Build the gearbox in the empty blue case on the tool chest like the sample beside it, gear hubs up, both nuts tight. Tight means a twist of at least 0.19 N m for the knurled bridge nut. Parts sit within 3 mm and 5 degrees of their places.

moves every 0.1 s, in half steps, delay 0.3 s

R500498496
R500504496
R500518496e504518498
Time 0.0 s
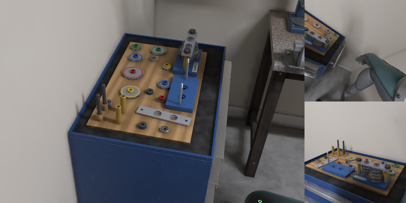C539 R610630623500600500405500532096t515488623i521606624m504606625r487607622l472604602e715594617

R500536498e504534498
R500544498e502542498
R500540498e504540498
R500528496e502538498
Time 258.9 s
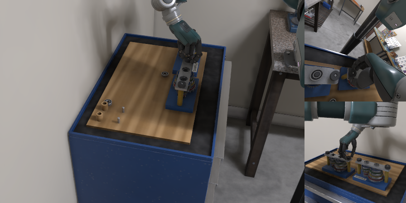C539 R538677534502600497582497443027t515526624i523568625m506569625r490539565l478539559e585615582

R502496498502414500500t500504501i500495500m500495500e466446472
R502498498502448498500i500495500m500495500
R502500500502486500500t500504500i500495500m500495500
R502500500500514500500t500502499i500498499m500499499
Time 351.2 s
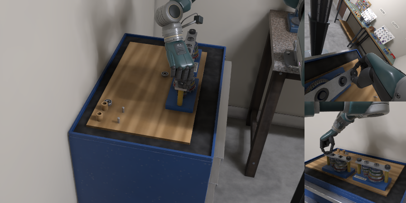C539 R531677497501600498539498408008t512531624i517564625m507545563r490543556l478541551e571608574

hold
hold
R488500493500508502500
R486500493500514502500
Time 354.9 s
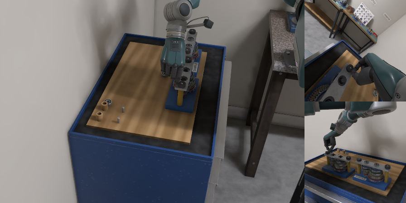C539 R526677499499600497492497400000t519548618i517552622m507545563r490543556l478541551e580604580

R494490494t495477506i498514503m500499510r500498508l501498507
R496486496t495477505i498515502r500499507
R498480498t497482504
R500476500m499500502l500500502
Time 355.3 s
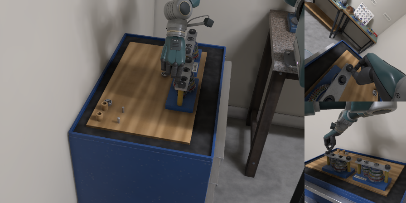C539 R526676499499600497492497400000t520549619i517554623m507545564r490542557l478541552e580604580

R502484498i500502500m499500501r500500502
hold
R502498496m500500501
hold
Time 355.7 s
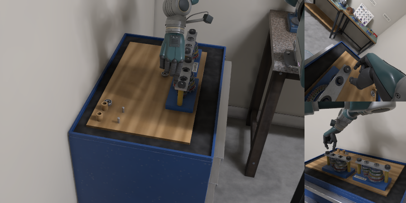C539 R526672499500600497493497400016t515525624i515569625m507544573r490541565l479539559e580603580

hold
R502490496
R502482496e502490500
R502484498e502490500
Re502494500
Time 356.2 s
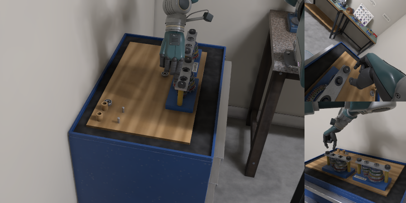C539 R526672499500600497493497400018t515524625i515570625m506543574r490540566l479539559e580603580

hold
hold
hold
Rt500497500i500505501m500500504
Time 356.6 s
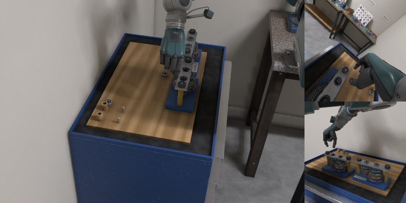C539 R526669499500600497493497400018t515524625i515570625m506543574r490540566l479539559e580601580

Rt500486501i502516502m499504521
Rt500473501i504527501m498527543
Rt500469499i505526499m498549546
Rt500477497i506521497m501559529
Ri505511498m502537509
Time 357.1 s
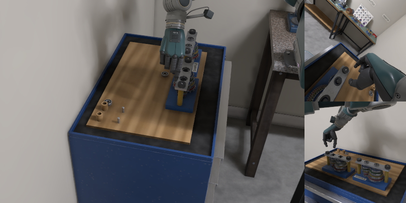C539 R526669499500600497493497400030t515516625i516580627m506544587r490540566l479539559e580601580

Rm502520500
hold
R500500496500502500500t500502501i501495501m500497500
R490504497500510500500t500508501i500489501m500489500
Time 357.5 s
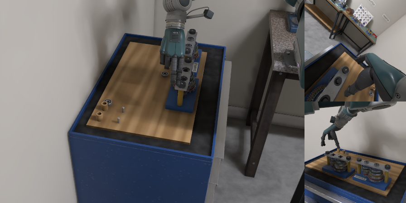C539 R526669499500600497493497400096t515489623i523605625m506602626r490540566l479539559e580601580

R476510498500522500500t500511501i500486501m500489500
R462516497500534500500t500513501i500488500m500489500
R454520497502544500500i500489500m500488500
R450522497502548502500i500489500m500488500
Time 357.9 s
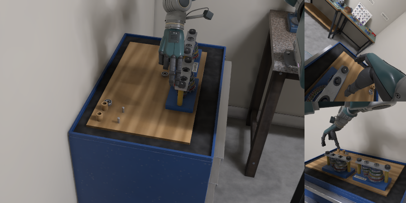C539 R524670499500600497488497401091t515492624i523597626m506598626r490540566l479539559e580601579

R448522498500550502500t500502498i500489500m500488500e477476480
R446522498500550502500t500507499i500489500m500488500
R446524500502550502500t500510500i500495500m500490500e468478472
R448524498502550500500t500511500i500495500m500494500e470502476
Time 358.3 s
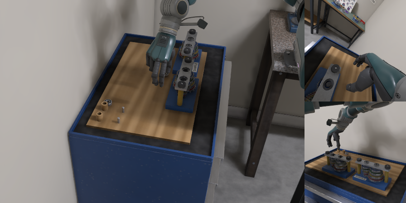C539 R514674499499600498458498409065t515504625i523583626m506584626r490540566l479539559e577599577

R448524496500552500500t500511500i500497500m500497500e473520480
R446524496500552502500t500502499m500497499e473530480
R446524498500552502500t501514497i499490498m500491497r500500498l500500499
R446522498500552502500t500503500i500499500m501500500r499500500l500500501
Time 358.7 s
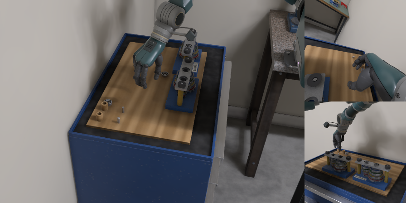C539 R504679499499600499432498427047t515513625i523575626m506573626r490540566l479539559e571595572

R446522498502552500500t501510499i500496499m500497499r500500499l501500500
R446522496502552500500t499498502i501505501m500505502r500500501l500500501
R446524496500552500500t500498501m500503501
R446524498500550502500
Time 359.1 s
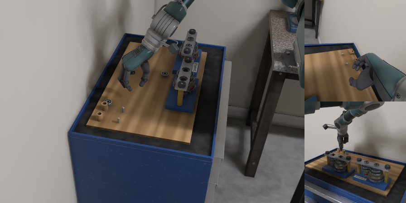C539 R492684499499600498410498456028t516524623i523567625m506567624r490540565l479539559e565602567

R448522498502550502500i500501500e462526447
R450522499502550502500e462520441
R452520499500546500500
R462516497500536500500
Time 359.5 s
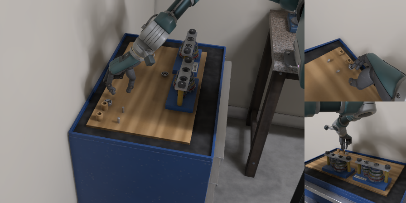C539 R479690499499600499400499496035t515522625i524572626m506572625r490540566l478539560e557610559

R474514498500526500500
R488504499502514502500
hold
hold
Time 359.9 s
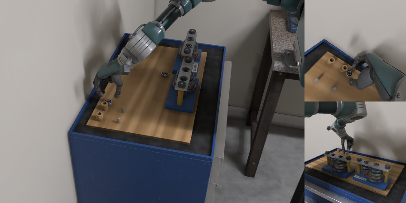C539 R470694499500600499403500526035t515522625i524572625m506572626r490540566l478539560e551614548

R502498496500500500500
hold
R500500496
R502514496
R504528494498500500500
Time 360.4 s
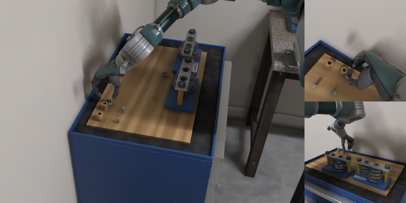C539 R469695500500600500405500530035t515522625i524572625m506572626r490540566l478539560e550615546

R506532494
R504526496t500504500i500497500m500497500
R502516498t500506500i500495500m500495500
R502508498i500495500m500494500
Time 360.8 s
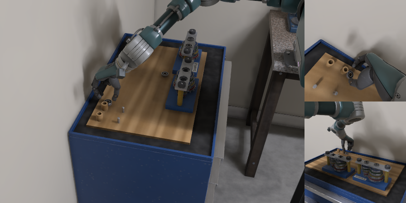C539 R469698499500600499405500530035t515522625i524572625m506572626r490540566l478539560e549617545

Rt500505500i500495500m500494500
Rt500502500i500497500m500498500
Rt500505499m500498499r500500499l501500499
Rt500510497i499497499m500496498r500500497l501500497
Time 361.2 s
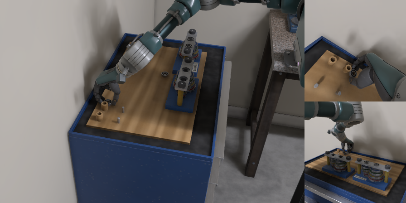C539 R469702499500600499405500530026t515526625i524568625m506568626r490540566l478539560e550620545

R502498498
R502488498t500510497i499495498m500494498r500500497
R506478498t500509498i500495499r500500497l501500498e500484506
R524464502500502502500r500500497l501500498e507472521
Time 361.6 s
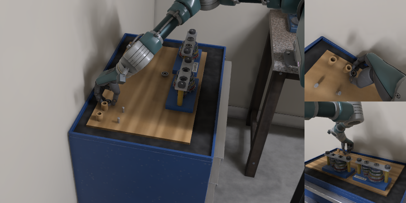C539 R469702499500600499405500530023t515528625i524566626m506566625r490540565l479539559e550620545

R548456505500504500500r500500497l500500498
R574450509500506500500t501509498r500500497l500500498
R593454512500508500500
R605454515500510500500t501511497i499495499m499494498r500501497l500501498e536464559
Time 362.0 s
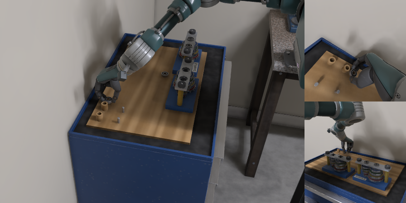C539 R471698499499600499405500530022t515529624i524565625m507566625r490540562l479539556e550617547

R607454515500510498500t501513497m499493498l500501498
R609456516500510498500i499494498
R607454515500510498500r499501499l500501499
R607454515500510498500m500493497r499501499l500501499e545474547
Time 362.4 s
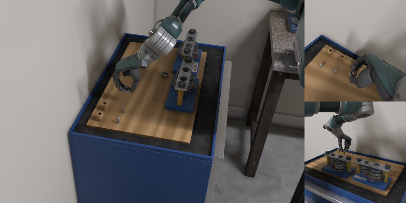C539 R488688502498600498407499535022t515529624i524565625m507566625r491540559l479540553e557610558

R607456515500508498500e545472543
R607460515500508498500e544474537
R601466515500510498500r500502499
R578484509500508498500
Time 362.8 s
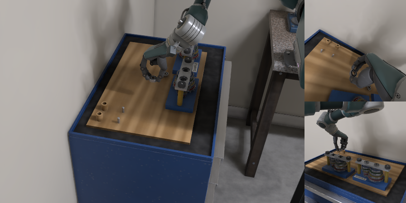C539 R510678506498600498409499542021t515529624i524564625m506565626r490542557l478541552e566604569

R552502506
R526508502500502498500
R510504499t501509498i499497500m500496499
hold
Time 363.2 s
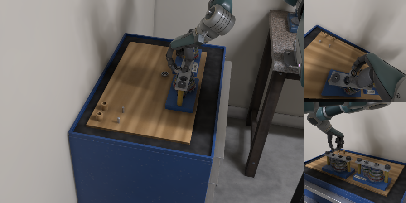C539 R530672510498600498412499547021t515529625i524564625m506565625r490543556l478541551e574601575

R502498496i499497499
Ri499496498m500495498
hold
R501502490
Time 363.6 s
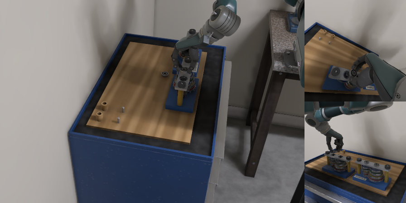C539 R533673510499600498412500548022t516529625i524565626m506566626r490543556l478541551e575602576

R502506478502500498500
R502510476
R501512482502500500500
R503514492t499509497
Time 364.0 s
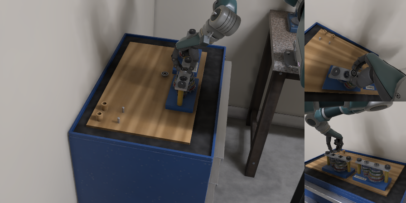C539 R533673510499600498412500548022t516529625i523565625m506565625r490543556l478541551e574602576

R504514496
R504510496
R502506496
hold
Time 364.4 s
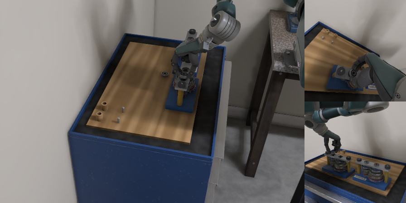C539 R533676507500600499412500548022t516529625i523565625m506565625r490543556l478541551e570604573

hold
hold
hold
Rt500507499i500497500m500496499
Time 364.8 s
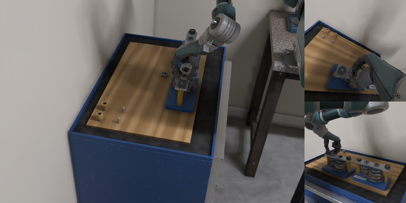C539 R533677507500600499412500548022t515529624i523565625m506566625r490543556l478541551e570605573

Rt500502500i500499500m500499500
Rt500499500i500501500m500501500
Rt500499500m500501500
Rt500498500i500502500m500502500
Ri500502500
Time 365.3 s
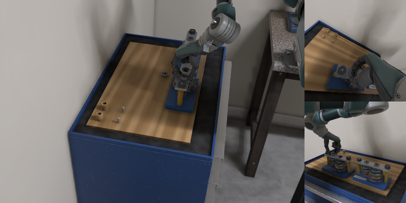C539 R533677507500600499412500548022t515528624i524565625m506566626r490543556l478541551e570605573

hold
Rm500501500r500499501l500499501
Ri500499500
R500498498t500499500i500500501r500500503l500499504
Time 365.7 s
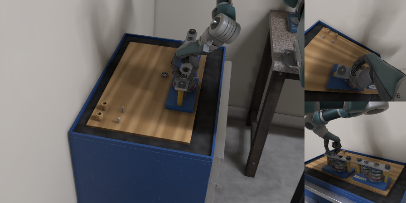C539 R533677507500600499412500548027t515526624i524567625m506568626r490543556l478541551e570605573

R498498500i500501500r500499504
R496498500
R496498500r500497504l501498503e502492500
R498498496r500498504l501498503
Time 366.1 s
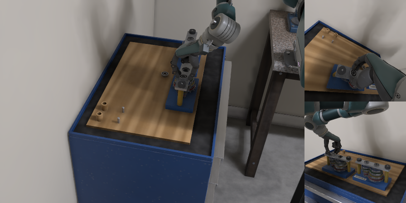C539 R533677507500600499412500548028t514525624i524568626m506569626r490543558l478540553e570605573

R498500494l501499504
R502500500r500500502l501500502
R506500506r500500502
R508498505l500501501
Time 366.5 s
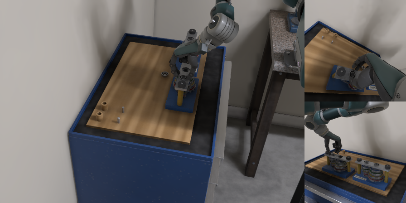C539 R532677507500600499412500548029t514525624i524569625m506569626r490540562l479539557e570604573

Rt501497500i500503500m500502499
R503498492
R503500488m500502500
R505500490t500499500
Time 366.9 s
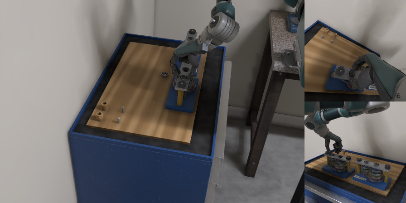C539 R533677508500600499412500548029t514525624i524569625m506569626r490540565l479539559e571604573

hold
hold
hold
hold
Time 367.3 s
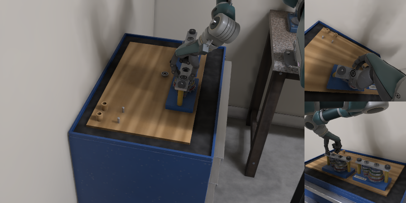C539 R533677507500600499412500548034t515522624i524572625m506571625r490540566l479539560e570604573

R500478498500496500500m500501500
R500458504500490500500
R495460520500472500500
R490476535502452500500
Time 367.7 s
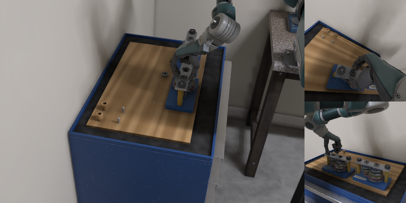C539 R533677507500600499412500548034t515522624i524572625m506571626r490540566l479539560e570604573

R487494543502442500500e602492561
R487504543500440500500e601496551
R485512541500438500500
R485516541500438500500
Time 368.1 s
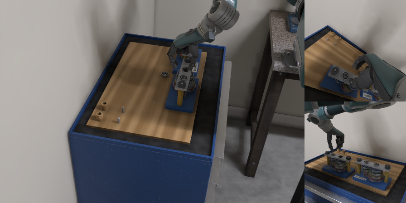C539 R531670512500600500403500525035t515522624i524572625m506572626r490540566l479539560e581600580

R487520543500438498500
R487520543500440498500
R487518539500442500500
R488516535500446502500
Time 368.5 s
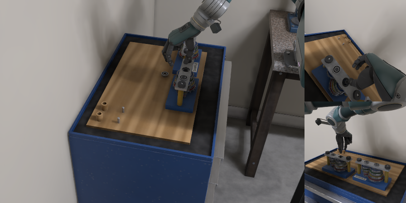C539 R528673521500600500402500481035t515522624i524572625m506572626r490540566l479539560e599600589

R488518535500448502500
R488520533500450500500e500522502
R490522533500450500500e496538502
R489528537500446500500e488538499
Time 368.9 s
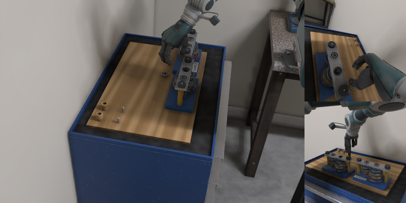C539 R525677530500600500417500445035t515522624i524572625m506572626r490540566l479539560e606600590

R487536541500440500500
R487548539500440500500
R488556533500444500500
R492556522500462500500
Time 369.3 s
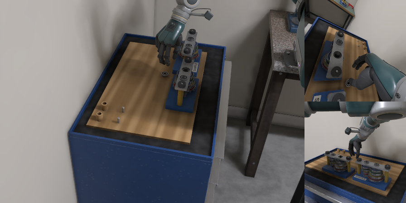C539 R522682539500600500442500418035t515522624i524572625m506572626r490540566l479539560e605605590

R497544508500480502500
R504524500
R504506498
hold
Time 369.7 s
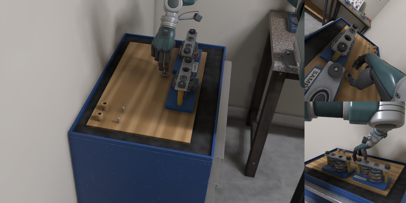C539 R519693545500600499472499404035t515522624i524572625m506572626r490540566l479539560e596612588

hold
R498512498
R496524498
R496526498
